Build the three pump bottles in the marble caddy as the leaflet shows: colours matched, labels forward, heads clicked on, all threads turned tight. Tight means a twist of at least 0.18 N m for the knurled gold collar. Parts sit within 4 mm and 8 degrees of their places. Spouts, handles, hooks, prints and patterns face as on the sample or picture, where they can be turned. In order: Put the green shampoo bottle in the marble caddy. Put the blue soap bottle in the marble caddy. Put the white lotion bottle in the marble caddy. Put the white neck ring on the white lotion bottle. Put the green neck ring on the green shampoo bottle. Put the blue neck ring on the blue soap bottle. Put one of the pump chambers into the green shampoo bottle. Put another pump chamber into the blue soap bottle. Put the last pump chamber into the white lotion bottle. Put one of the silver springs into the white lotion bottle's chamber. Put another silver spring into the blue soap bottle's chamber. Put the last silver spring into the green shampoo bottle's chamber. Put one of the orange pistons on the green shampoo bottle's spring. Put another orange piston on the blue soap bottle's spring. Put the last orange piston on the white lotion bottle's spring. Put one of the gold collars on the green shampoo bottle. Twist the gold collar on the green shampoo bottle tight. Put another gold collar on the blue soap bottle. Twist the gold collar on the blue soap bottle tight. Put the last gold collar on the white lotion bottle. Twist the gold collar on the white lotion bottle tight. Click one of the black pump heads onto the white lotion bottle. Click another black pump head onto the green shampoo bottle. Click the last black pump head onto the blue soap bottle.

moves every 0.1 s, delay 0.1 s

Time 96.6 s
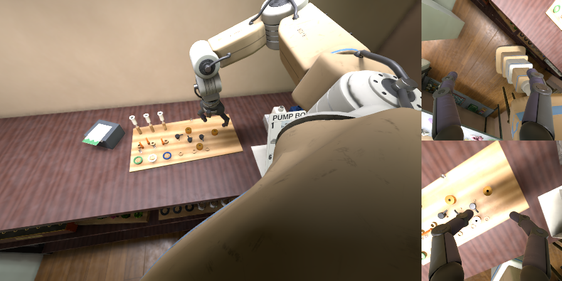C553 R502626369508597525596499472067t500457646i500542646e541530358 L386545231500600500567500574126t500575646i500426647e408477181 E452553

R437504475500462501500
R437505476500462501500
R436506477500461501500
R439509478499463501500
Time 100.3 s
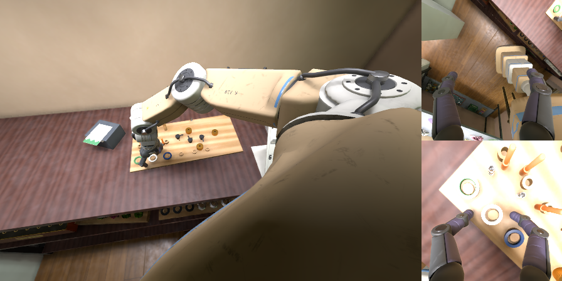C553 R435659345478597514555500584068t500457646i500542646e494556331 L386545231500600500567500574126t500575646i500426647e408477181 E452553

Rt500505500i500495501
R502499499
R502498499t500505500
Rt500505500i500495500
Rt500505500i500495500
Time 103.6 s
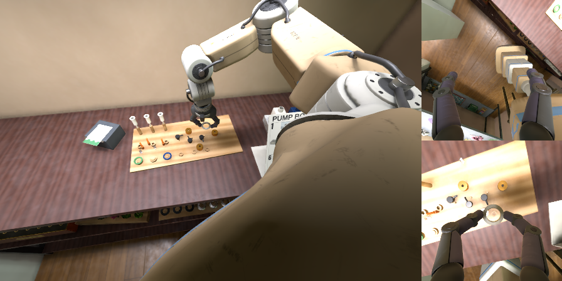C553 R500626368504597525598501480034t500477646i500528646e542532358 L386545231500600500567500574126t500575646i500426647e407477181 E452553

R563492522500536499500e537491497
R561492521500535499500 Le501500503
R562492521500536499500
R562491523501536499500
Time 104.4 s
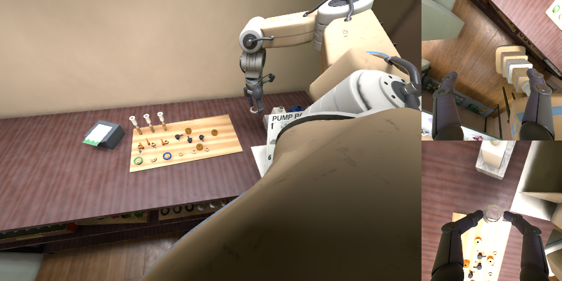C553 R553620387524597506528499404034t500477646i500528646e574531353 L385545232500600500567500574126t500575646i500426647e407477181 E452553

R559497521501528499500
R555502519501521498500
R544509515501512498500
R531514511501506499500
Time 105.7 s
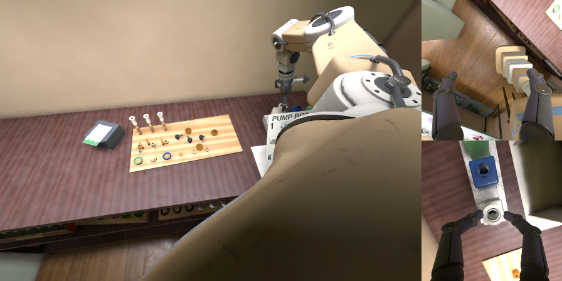C553 R588627399525597495480500402034t500477646i500528646e571538354 L385545231500600500567500574126t500575646i500426647e407477181 E452553

R498497497
hold
hold
hold
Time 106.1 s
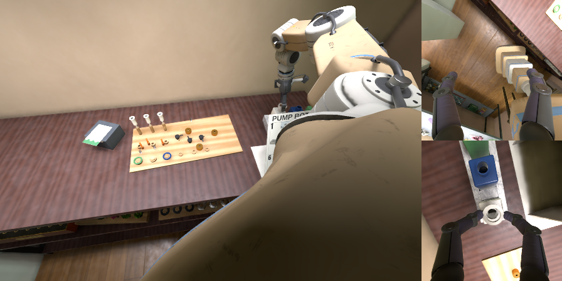C553 R587627399525597495480500402034t500477646i500528646e571537353 L385545231500600500567500574126t500575646i500426647e407477181 E452553

hold
hold
hold
hold
hold
R500498497
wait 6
R500499498
R500501499
R500503500
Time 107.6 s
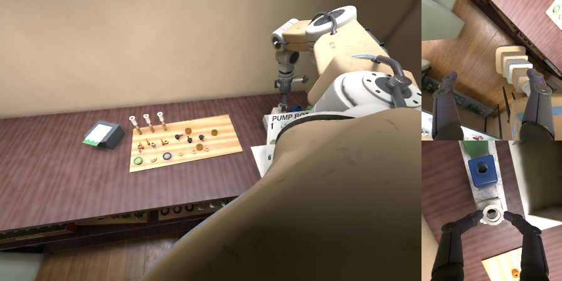C553 R587627399525597495480500402034t500477646i500528646e571537353 L385545231500600500567500574126t500575646i500426647e407477181 E452553

R500504499
R500504498
R500503498
R500503498
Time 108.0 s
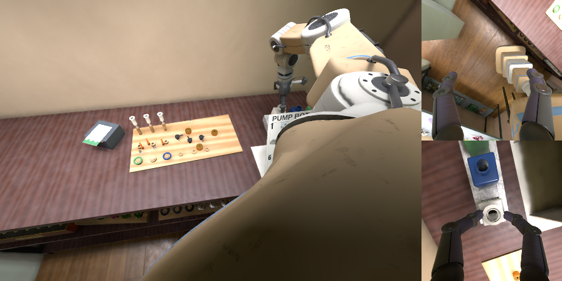C553 R587630399525597495480500402034t500477646i500528646e570539354 L385545231500600500567500574126t500575646i500426647e407477181 E452553

R500503498
R500502498
hold
hold
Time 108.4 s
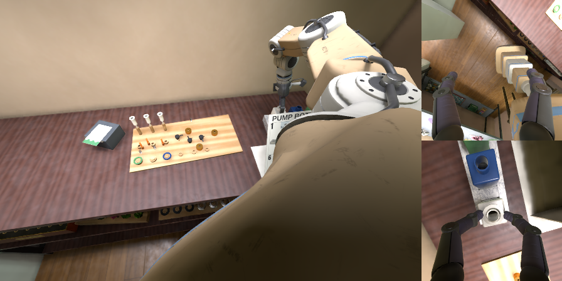C553 R587632399525597495480500402034t500477646i500528646e569540354 L385545231500600500567500574126t500575646i500426647e407477181 E452553

hold
Rt500506498i500491498
R500497498t500501500i500499500
Rt500498500i500502500
Rt500496500i500504500
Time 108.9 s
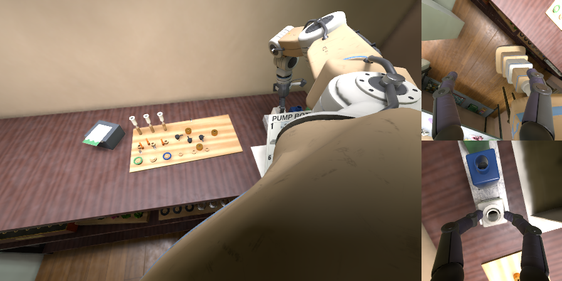C553 R587632399525597495480500402036t500476646i500529647e569540354 L385545231500600500567500574126t500575646i500426647e407477181 E452553

Rt500496500
hold
Rt500496500i500499500
R499493497t500486500i500509500
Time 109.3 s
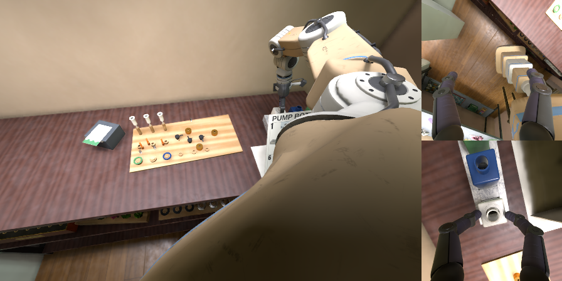C553 R587632399525597495480500402043t500472646i500532647e569540354 L385545231500600500567500574126t500575646i500426647e407477181 E452553

R498485497t500486500i500510500
R488478494500499500500
R472475488499497501500
R456480482498491503500
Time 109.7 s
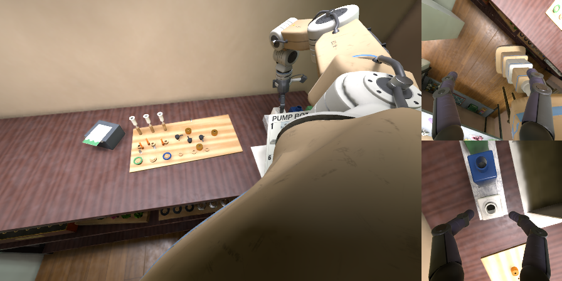C553 R583625398525597495481500402065t500459646i500541647e572537353 L385545231500600500567500574126t500575646i500426647e407477181 E452553

R443488478497482505500
R437495476496474507500
R437500476495468509500
R435502475496463510500
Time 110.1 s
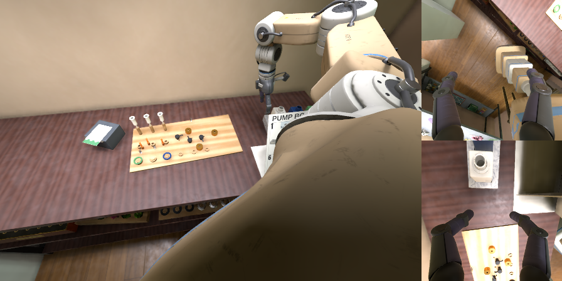C553 R559621390518598498512496401067t500458646i500542647e575533352 L385545232500600500567500574126t500575646i500426647e407477181 E452553

R435503475497461510500e487495505
R435503475498461510500
R434503475499461510500
R435504475500461509500
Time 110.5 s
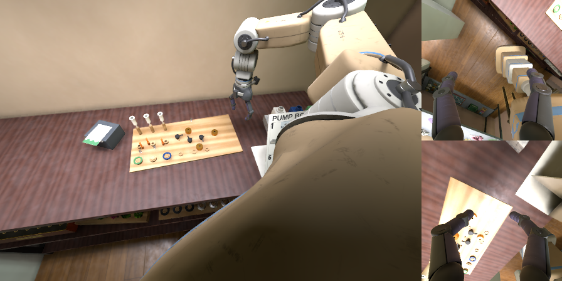C553 R530623380505600502565498424067t500458646i500542647e570531354 L385545232500600500567500574126t500575646i500426647e407477181 E452553

R436504475502461509500
R436504475504462509500
R434504475505461508500e463499506
R436504476506462508500e459499503
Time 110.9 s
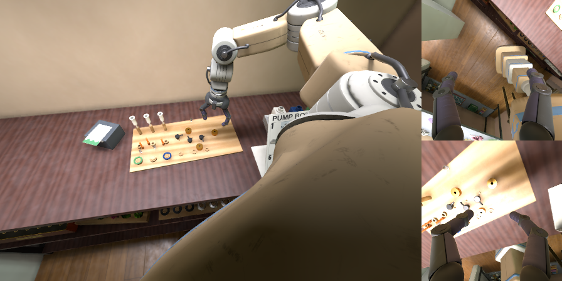C553 R502625371491599505595510471067t500458646i500542647e558531357 L385545232500600500567500574126t500575646i500426647e407477181 E452553

R435504475508461508500
R437503475509463507500
R435503475511463507500
R435505476512463506500
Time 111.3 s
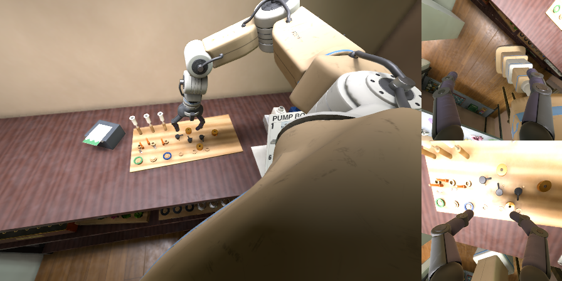C553 R474627361478597509594519529067t500458646i500542647e540532358 L386545232500600500567500574126t500575646i500426647e408477181 E452553

R436506476513463506500
R436509476515464506500
R438513477516465506500
R442519479515469505500
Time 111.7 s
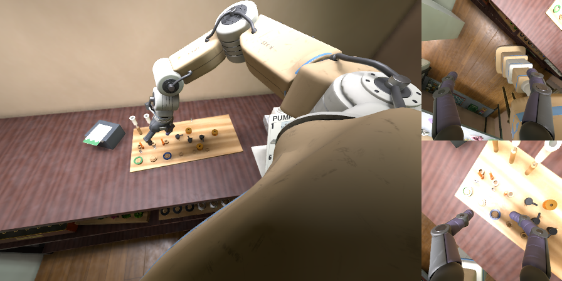C553 R445631351465593512563514577067t500458646i500542647e519535352 L386545231500600500567500574126t500575646i500426647e408477181 E452553

R447527481513475504500
R458531485510483503500
R473532490506491502500
R487529494503496501500
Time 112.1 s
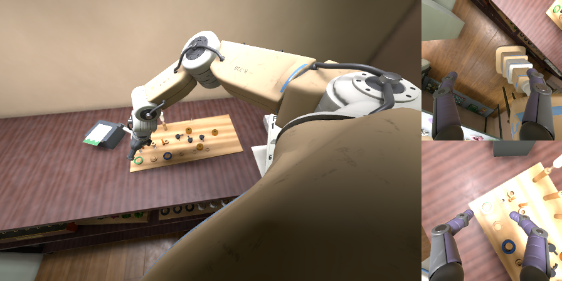C553 R424643344457589514533501594067t500458646i500542647e501544340 L386545231500600500567500574126t500575646i500426647e408477181 E452553

R497520498
R501511501500500501500
R501504501
hold
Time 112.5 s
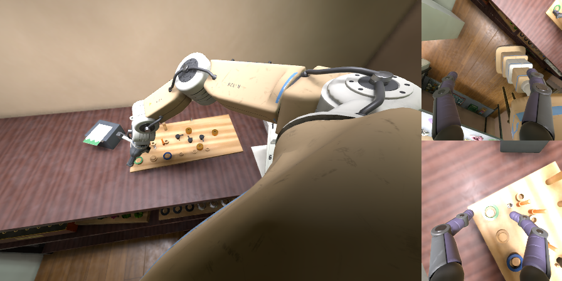C553 R421651343456589514531500595067t500458646i500542647e496553334 L386545231500600500567500574126t500575646i500426647e408477181 E452553

hold
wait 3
R503499502
R504499502
R503499501
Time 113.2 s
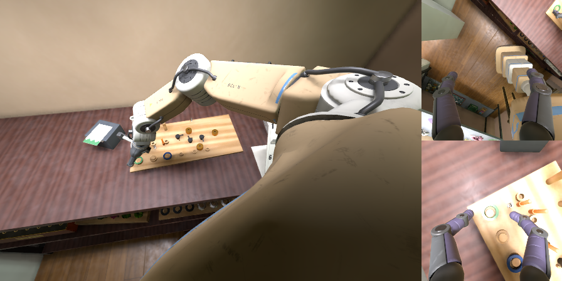C553 R422651343456588515531500595067t500458646i500542647e497553334 L386545231500600500567500574126t500575646i500426647e408477181 E452553

hold
hold
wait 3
R499502498t500505500i500495500
R496506496
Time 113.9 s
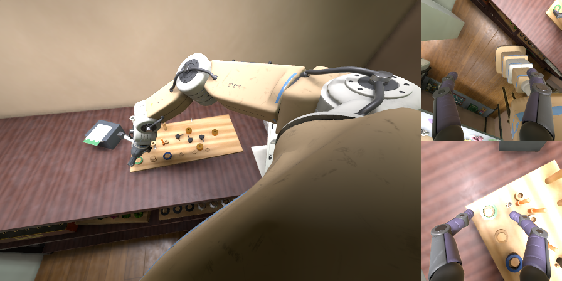C553 R422651344456588515531500595067t500458646i500542647e497553335 L386545231500600500567500574126t500575646i500426647e408477181 E452553

R497511496t500505500i500495500
R499513497t500505500i500495500
R500511499t500505500i500495500
R501508499t500502500
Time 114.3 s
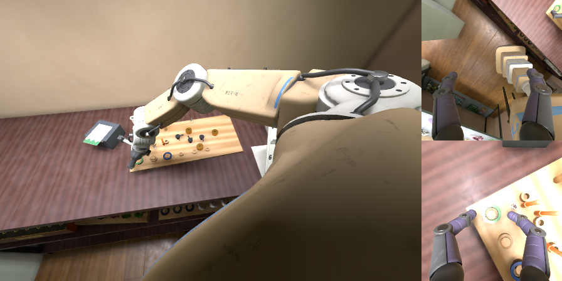C553 R420656343456589514531500595056t500464646i500537647e495558331 L386545231500600500567500574126t500575646i500426647e408477181 E452553

R502503500t500506499i500490498
Rt500503500i500496500
Rt500500501i500501500
Rt500498501i500504501
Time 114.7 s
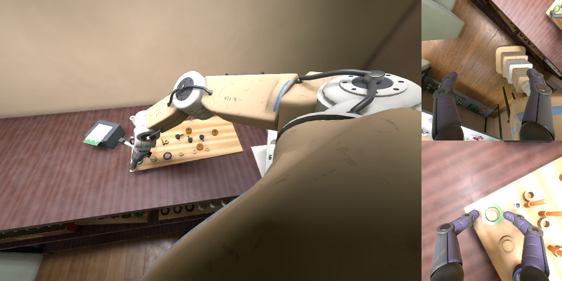C553 R420658342456588514531500595043t500469645i500529646e494560329 L386545231500600500567500574126t500575646i500426647e408477181 E452553

Rt500505500i500496500
Ri500495500
hold
Rt500505500i500495500
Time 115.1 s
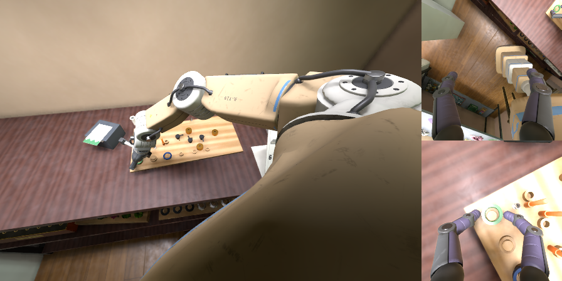C553 R420658342456588514531500595040t500472646i500529646e494560329 L386545231500600500567500574126t500575646i500426647e408477181 E452553

Rt500501500i500499500
Rt500505498i500493498
Rt500509497i500486496
Rt500511496i500483495
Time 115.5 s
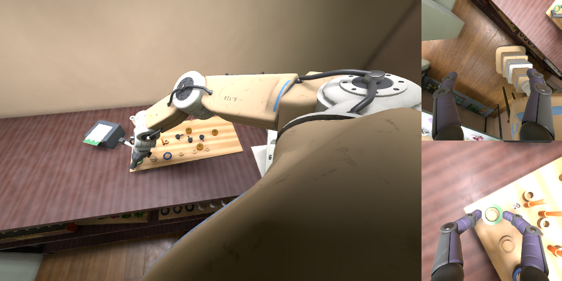C553 R420658343456588515531500595036t500474646i500527647e494560329 L386545231500600500567500574126t500575646i500426647e408477181 E452553

Rt500510497
Rt500511497
hold
hold
R501491499
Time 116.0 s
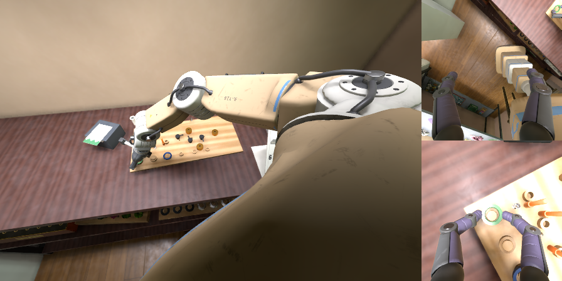C553 R420658343456588515531500595034t500475645i500526646e494560329 L386545231500600500567500574126t500575646i500426647e408477181 E452553

R501482499
R502472500
R503467500
R502469500
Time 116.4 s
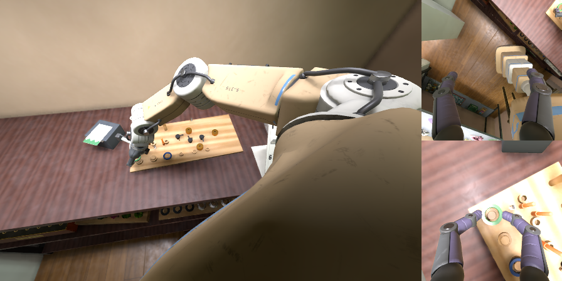C553 R420650342455588515531500595034t500475645i500526646e495554332 L386545231500600500567500574126t500575646i500426647e408477181 E452553

R501477500
R502488500
hold
hold
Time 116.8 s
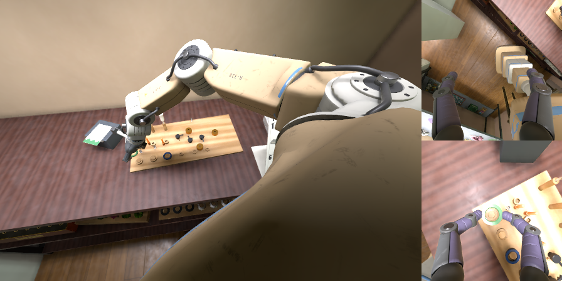C553 R420642342456588515531500595034t500475645i500526646e496547336 L386545231500600500567500574126t500575646i500426647e408477181 E452553

hold
B500500495
B498498481
B496496464
B495495452
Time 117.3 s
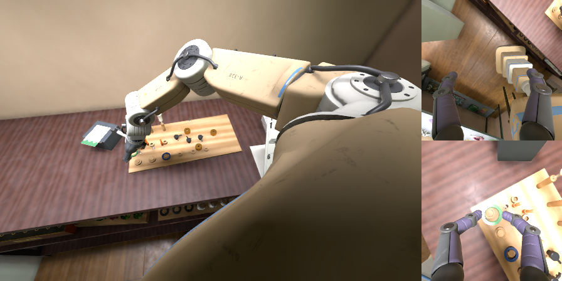C553 R420642343456589515531500595034t500475645i500526646e497547336 L386545231500600500567500574126t500575646i500426647e409477181 E452553

B496495451
B497496461
B498498479
hold
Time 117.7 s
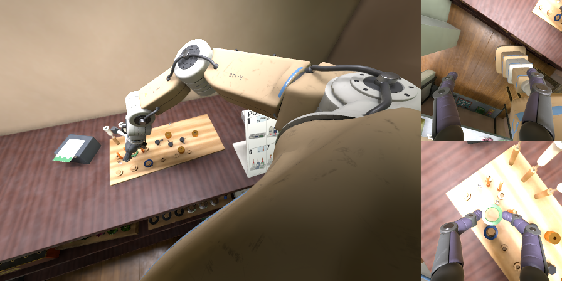C553 R420642342455588514531500595034t500475645i500526646e496547336 L386545231500600500567500574126t500575646i500426647e407477180 E452553

hold
hold
hold
hold
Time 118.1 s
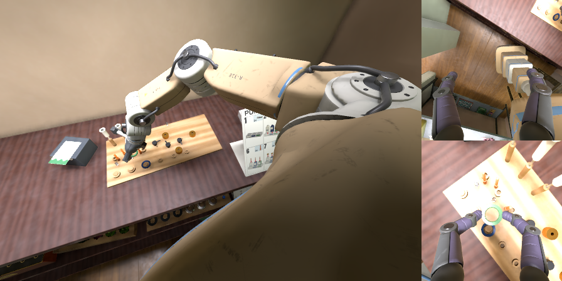C553 R420642343456588515531500595034t500475645i500526646e497547336 L386545231500600500567500574126t500575646i500426647e408477181 E452553

R503489501
R507479502
R518470506499502500500
R531466512498505499500
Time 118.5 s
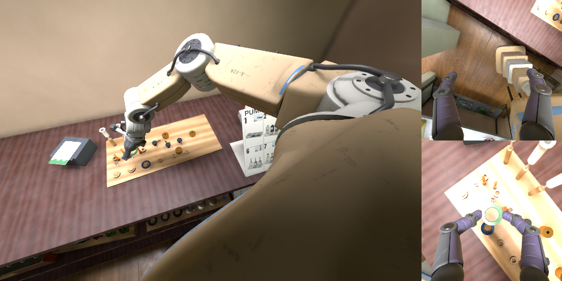C553 R421638343456588515531500595034t500475645i500526646e498543338 L386545231500600500567500574126t500575646i500426647e408477181 E452553

R545468520496510497500
R556474525493515496500
R563481527491521495500
R564487527491525493500
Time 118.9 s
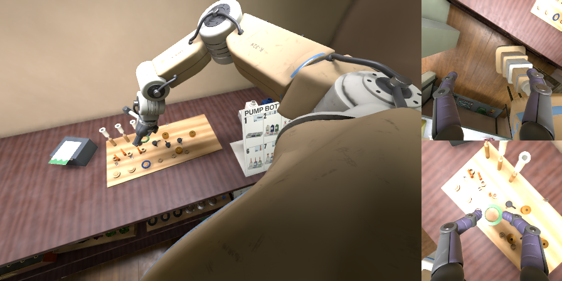C553 R439626351460590516544504589034t500475645i500526646e513532349 L386545231500600500567500574126t500575646i500426647e408477181 E452553

R564491527492526493500
R564494527493527493500
R566495528494528493500
R564496527495527493500e535494505
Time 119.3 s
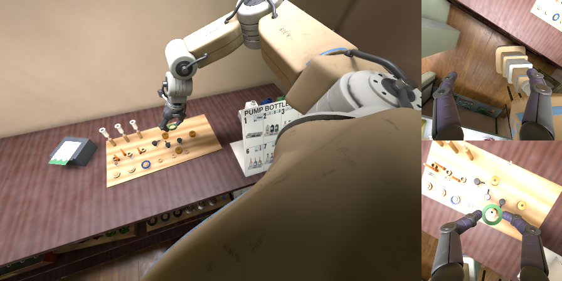C553 R466622362474595517575509566034t500475645i500526646e532528356 L386545231500600500567500574126t500575646i500426647e408477181 E452553

R565496528496528494500e536496503
R563496527497528494500e533498501
R563496526499527494500e530498499
R564495527500528494500e529501498
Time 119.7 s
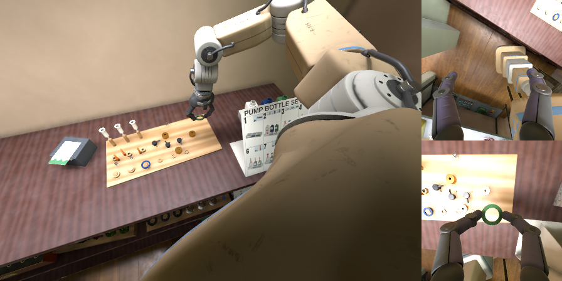C553 R494620374489598518595505530034t500475645i500526646e549527358 L386545231500600500567500574126t500575646i500426647e407477181 E452553

R563496527501528494500e527502497
R563496527502528494500
R563495527503528494500
R562495526504527494500
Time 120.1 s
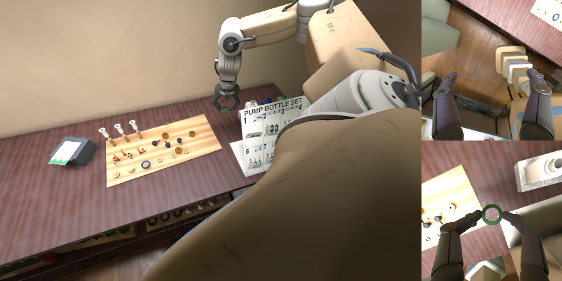C553 R522619386505598520599497488034t500475645i500526646e563527356 L385545232500600500567500574126t500575646i500426647e407477181 E452553

R562495526505526494500
R562495526506526495500
R561496526508527495500
R562496527509527494500
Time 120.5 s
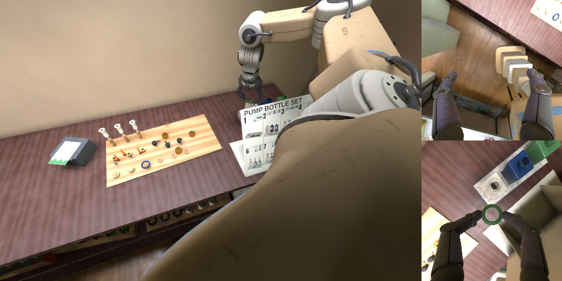C553 R549618398520596520586492450034t500475645i500526646e572529353 L385545232500600500567500574126t500575646i500426647e407477181 E452553

R562496527510525494500
R563497527510524495500
R561501526509520496500
R558506525508515496500
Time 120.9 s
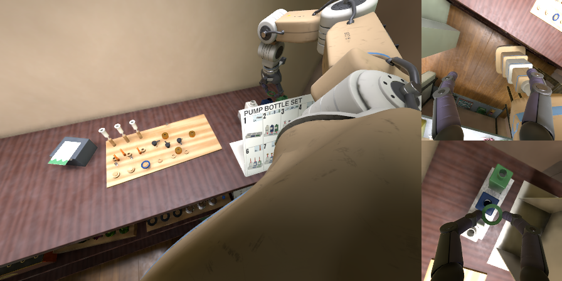C553 R576617410535591521560495420034t500475645i500526646e575532352 L385545232500600500567500574126t500575646i500426647e407477181 E452553

R545513520505508497500e483520505
R530519514503503498500e480526505
R516518507
R505513502
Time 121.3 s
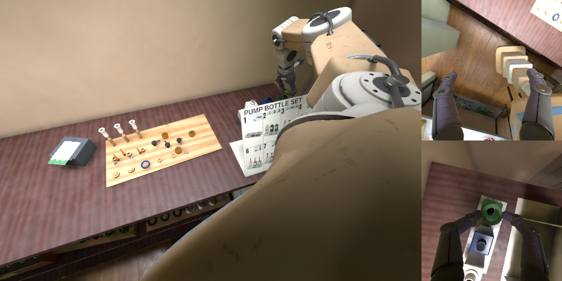C553 R597623418541589521546499411034t500475645i500526646e568539354 L385545231500600500567500574126t500575646i500426647e407477181 E452553

R500506499
R499500498501500500500
R500498498
hold
